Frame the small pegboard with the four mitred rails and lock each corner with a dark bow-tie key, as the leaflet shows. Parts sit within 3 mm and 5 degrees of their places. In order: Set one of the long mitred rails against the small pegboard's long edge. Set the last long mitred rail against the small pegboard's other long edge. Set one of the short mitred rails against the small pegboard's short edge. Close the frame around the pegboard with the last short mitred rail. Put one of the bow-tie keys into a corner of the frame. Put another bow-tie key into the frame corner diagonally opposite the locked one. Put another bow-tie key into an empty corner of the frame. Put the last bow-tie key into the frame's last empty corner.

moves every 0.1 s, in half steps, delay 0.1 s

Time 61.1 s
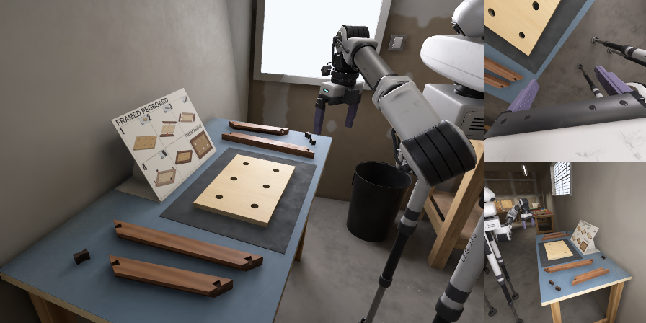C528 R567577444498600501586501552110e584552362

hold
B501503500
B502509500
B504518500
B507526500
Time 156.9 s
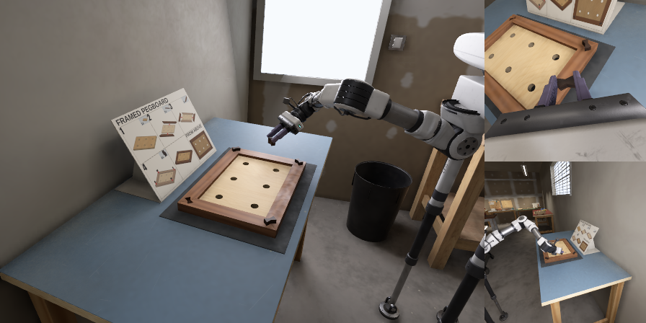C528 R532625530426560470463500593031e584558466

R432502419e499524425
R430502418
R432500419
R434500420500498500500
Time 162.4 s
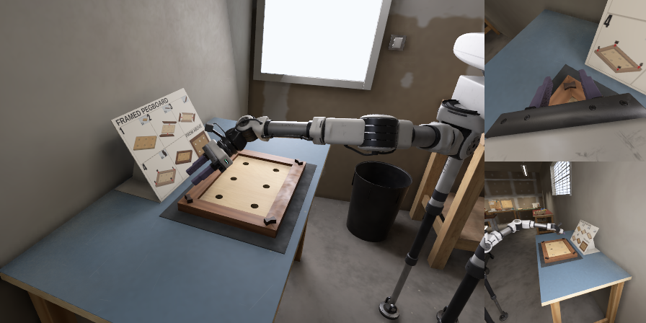C528 R468620448426559468459499591052e589570427

R580452533501500498540
R583466532500500500540e532474460
R575476530e524506458
R563484526e518506469
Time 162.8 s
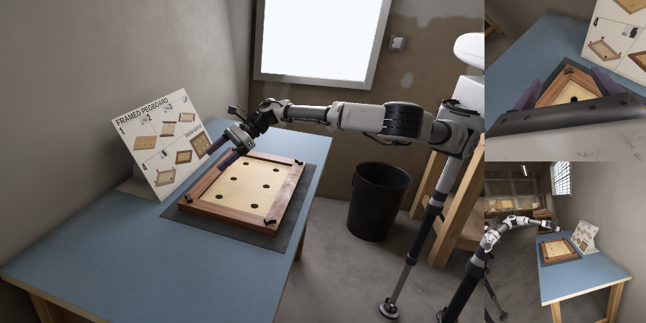C528 R485609455426559468460499592103e596559419

R548490521e514496482
R532492512
R517498507
R507500504
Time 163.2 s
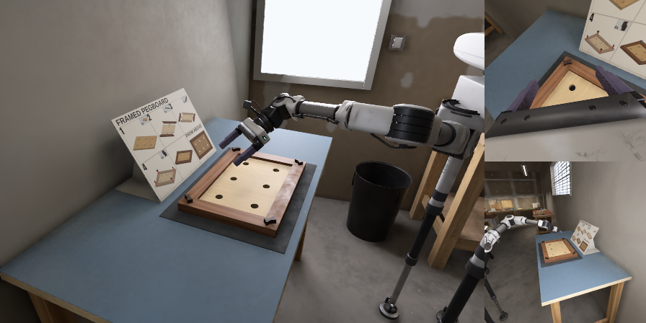C528 R494607458426559468460499591110e600559414

hold
R500500500
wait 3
R498502499
hold
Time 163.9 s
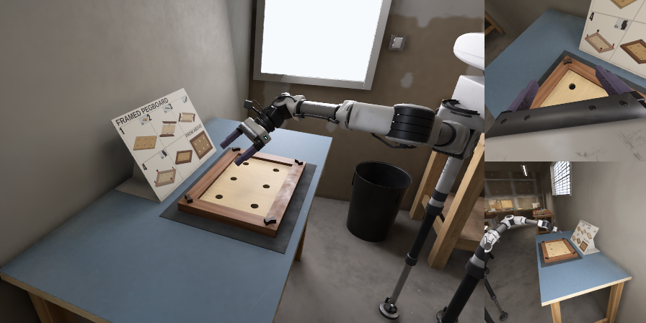C528 R494607459426560468460499591110e600559414

hold
hold
hold
hold
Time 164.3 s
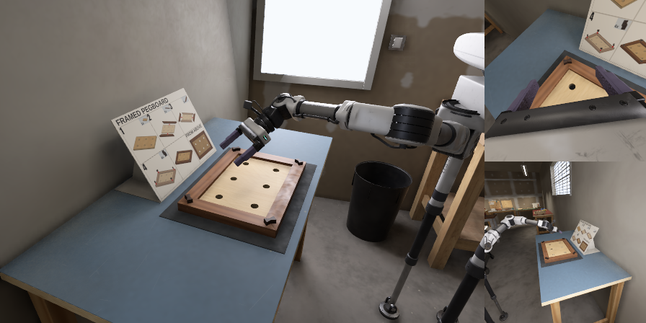C528 R494607459426560468460499591110e600559414

hold
hold
hold
hold
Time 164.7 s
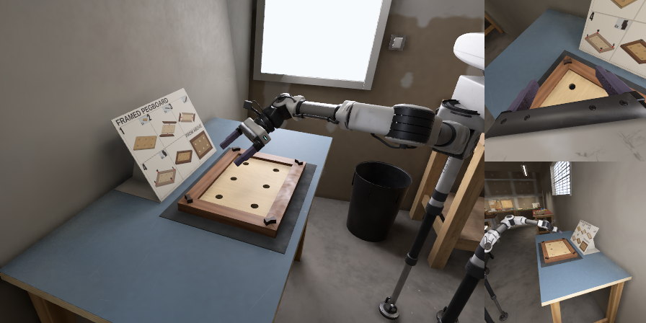C528 R494607459426560468460499591110e600559414

done
